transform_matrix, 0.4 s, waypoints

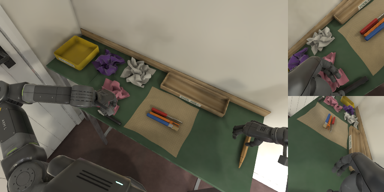R 575 -348 74, -1 -1 -100, 22 97 -2, 38, tips 15 20 125, 24 73 126, 6 74 126, -10 40 66, -22 39 59. L 403 229 84, -14 0 -99, -99 3 14, 26, tips 15 -26 124, 23 -67 125, 6 -67 126, -10 -40 66, -22 -39 60. Base. Camera 164 -59 775, 47 23 -85, 49 -87 4
right matrix: -0.975 0.224 -0.011 0.575 0.224 0.974 -0.014 -0.348 0.007 -0.016 -1.000 0.074; gripper: 0.038; thumb: 0.015 0.020 0.125; index: 0.024 0.073 0.126; middle: 0.006 0.074 0.126; ring: -0.010 0.040 0.066; little: -0.022 0.039 0.059
left matrix: -0.031 -0.990 -0.137 0.403 -1.000 0.031 0.002 0.229 0.002 0.137 -0.991 0.084; gripper: 0.026; thumb: 0.015 -0.026 0.124; index: 0.023 -0.067 0.125; middle: 0.006 -0.067 0.126; ring: -0.010 -0.040 0.066; little: -0.022 -0.039 0.060
base: 0.000 0.000 0.000

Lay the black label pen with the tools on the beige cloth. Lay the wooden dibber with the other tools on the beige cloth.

right matrix: -0.998 0.064 0.000 0.576 0.064 0.998 0.000 -0.393 0.000 0.000 -1.000 0.053; middle: 0.006 0.073 0.126; ring: -0.010 0.040 0.065; little: -0.021 0.039 0.058
left matrix: -0.039 -0.988 -0.151 0.395 -0.999 0.038 0.010 0.233 -0.004 0.152 -0.988 0.050; gripper: 0.027; index: 0.023 -0.068 0.126; ring: -0.010 -0.041 0.065; little: -0.021 -0.039 0.060
